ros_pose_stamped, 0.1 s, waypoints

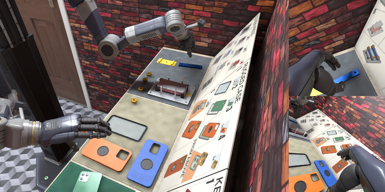R 436 -226 143, 40 36 -85, 63 56 53, 96, tips 15 -12 123, 21 106 124, 4 106 125, -13 107 122, -28 104 102. L 546 429 98, 27 7 -96, 14 -99 -3, 37, tips 15 -20 124, 23 -72 125, 6 -73 125, -10 -40 66, -22 -39 59. Base. Camera 755 -508 635, -34 67 -66, 90 42 -3
right_pose: {position: {x: 0.4359, y: -0.2255, z: 0.1430}, orientation: {x: 0.392, y: 0.877, z: 0.254, w: 0.113}}
right_gripper: {position: 0.0960}
right_thumb: {thumb_x: 0.0150, thumb_y: -0.0120, thumb_z: 0.1231}
right_index: {index_x: 0.0211, index_y: 0.1057, index_z: 0.1242}
right_middle: {middle_x: 0.0040, middle_y: 0.1063, middle_z: 0.1253}
right_ring: {ring_x: -0.0125, ring_y: 0.1067, ring_z: 0.1216}
right_little: {little_x: -0.0281, little_y: 0.1044, little_z: 0.1022}
left_pose: {position: {x: 0.5465, y: 0.4292, z: 0.0978}, orientation: {x: -0.988, y: -0.065, z: -0.139, w: 0.025}}
left_gripper: {position: 0.0372}
left_thumb: {thumb_x: 0.0151, thumb_y: -0.0204, thumb_z: 0.1241}
left_index: {index_x: 0.0232, index_y: -0.0723, index_z: 0.1251}
left_middle: {middle_x: 0.0060, middle_y: -0.0730, middle_z: 0.1246}
left_ring: {ring_x: -0.0098, ring_y: -0.0400, ring_z: 0.0655}
left_little: {little_x: -0.0215, little_y: -0.0388, little_z: 0.0592}
base: {forward: 0.0000, left: 0.0000, turn_left: 0.000}

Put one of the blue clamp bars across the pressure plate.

right_pose: {position: {x: 0.4354, y: -0.2259, z: 0.1432}, orientation: {x: 0.398, y: 0.875, z: 0.252, w: 0.111}}
left_pose: {position: {x: 0.5475, y: 0.4466, z: 0.0606}, orientation: {x: -0.997, y: -0.074, z: -0.035, w: 0.007}}
left_gripper: {position: 0.0327}
left_thumb: {thumb_x: 0.0151, thumb_y: -0.0227, thumb_z: 0.1240}
left_index: {index_x: 0.0233, index_y: -0.0717, index_z: 0.1251}
left_middle: {middle_x: 0.0060, middle_y: -0.0714, middle_z: 0.1245}
left_ring: {ring_x: -0.0099, ring_y: -0.0409, ring_z: 0.0658}
left_little: {little_x: -0.0213, little_y: -0.0388, little_z: 0.0597}
base: {forward: -0.0002, left: 0.0004, turn_left: 0.000}
